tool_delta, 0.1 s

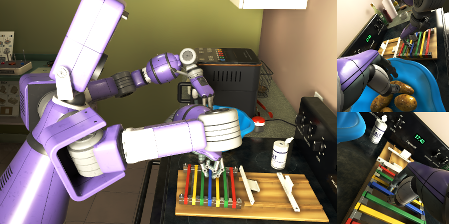R 144 647 912, 5 100 -5, 98 -6 -20, 7, tips 13 34 125, 24 56 126, 6 57 125, -10 43 56. L 128 522 1153, 0 100 0, -57 0 82, 17, tips 15 -31 125, 24 -63 126, 6 -63 126, -10 -40 66. Base. Camera 693, 0 41 91, 100 0 0

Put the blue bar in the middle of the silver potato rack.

R500499503500500500503t500498500i499502500m500502500r500500500 L500500500500500500501t500500500i500500500m500500500r500500500 B500500500
